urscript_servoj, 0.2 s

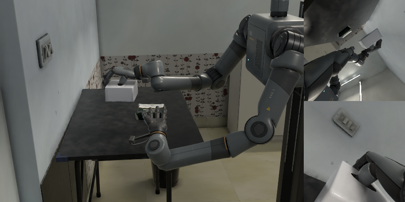R joints 25 18 -29 89 -34 -49 65, 724 -142 211, 65 -6 -76, 75 -14 65, 1, tips 17 38 121, 24 55 124, 6 56 123, -14 57 120. L joints 19 22 -22 60 -35 89 -107, 538 97 230, 1 -48 88, 10 87 48, 28, tips 58 -103 74, 33 -143 96, 6 -153 101, -22 -144 97. Torso joints 645. Camera 575 1397 691, -2 -94 -34, -100 3 -2
servoj([0.4347, 0.3068, -0.5014, 1.5572, -0.6009, -0.8547, 1.1405]) # right
rq_move(253) # right
set_thumb([0.017, 0.038, 0.121]) # right
set_index([0.024, 0.055, 0.124]) # right
set_middle([0.006, 0.056, 0.123]) # right
set_ring([-0.014, 0.057, 0.120]) # right
servoj([0.3263, 0.3845, -0.3887, 1.0539, -0.6119, 1.5615, -1.8640]) # left
rq_move(180) # left
set_thumb([0.058, -0.103, 0.074]) # left
set_index([0.033, -0.143, 0.096]) # left
set_middle([0.006, -0.153, 0.101]) # left
set_ring([-0.022, -0.144, 0.097]) # left
set_torso([0.645])

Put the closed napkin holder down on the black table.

servoj([0.3955, 0.2907, -0.5186, 1.4430, -0.7435, -0.7612, 1.2980]) # right
rq_move(255) # right
set_thumb([0.019, 0.050, 0.116]) # right
set_index([0.023, 0.044, 0.119]) # right
set_middle([0.006, 0.054, 0.122]) # right
set_ring([-0.014, 0.056, 0.120]) # right
servoj([0.2834, 0.4308, -0.3609, 1.0900, -0.5965, 1.6019, -1.8512]) # left
set_thumb([0.059, -0.103, 0.074]) # left
set_index([0.034, -0.143, 0.096]) # left
set_ring([-0.022, -0.143, 0.097]) # left
set_torso([0.644])
